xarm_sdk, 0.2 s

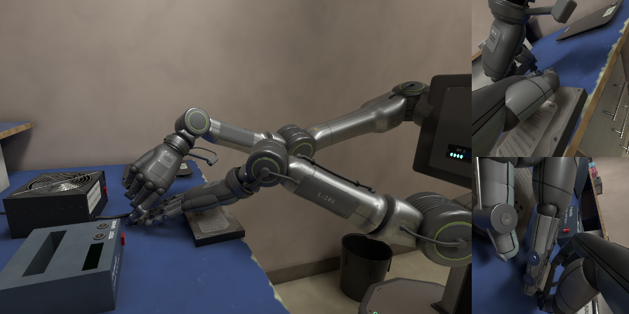R 958 -196 765, 56 -17 -81, 30 95 0, 33, tips 16 22 148, 16 90 149, 7 54 74, -12 51 66, -26 50 60. L 821 -141 719, 10 -13 -99, -81 56 -16, 51, tips 68 -109 82, 40 -174 111, 10 -182 123, -24 -171 118, -58 -146 99. Camera 920 376 1049, -31 -91 -27, -95 32 2
right.set_servo_cartesian([957.7, -195.5, 765.4, 179.8, 35.8, 162.6])
right.set_gripper_position(243)
right.move_thumb(15.7, 21.5, 147.9)
right.move_index(16.4, 90.3, 149.1)
right.move_middle(7.3, 53.6, 74.4)
right.move_ring(-12.5, 51.1, 66.4)
right.move_little(-26.2, 49.8, 60.4)
left.set_servo_cartesian([820.6, -140.8, 719.1, -170.9, -2.4, -125.2])
left.set_gripper_position(383)
left.move_thumb(68.0, -108.7, 81.9)
left.move_index(40.5, -174.0, 110.8)
left.move_middle(10.4, -181.9, 122.6)
left.move_ring(-24.2, -171.4, 117.6)
left.move_little(-58.5, -146.5, 98.8)

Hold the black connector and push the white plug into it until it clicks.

right.set_servo_cartesian([958.4, -196.2, 763.8, 179.8, 35.7, 162.5])
right.set_gripper_position(130)
right.move_thumb(26.0, 60.1, 136.0)
right.move_index(22.9, 52.2, 138.2)
right.move_middle(7.3, 52.9, 75.0)
right.move_ring(-12.8, 51.4, 65.9)
right.move_little(-25.3, 49.0, 61.3)
left.set_servo_cartesian([821.7, -140.7, 717.7, -171.0, -2.4, -125.2])
left.set_gripper_position(392)
left.move_thumb(65.3, -108.6, 81.2)
left.move_index(40.4, -174.1, 110.8)
left.move_middle(6.9, -186.7, 116.2)
left.move_ring(-27.5, -176.5, 110.5)
left.move_little(-58.6, -147.0, 97.5)
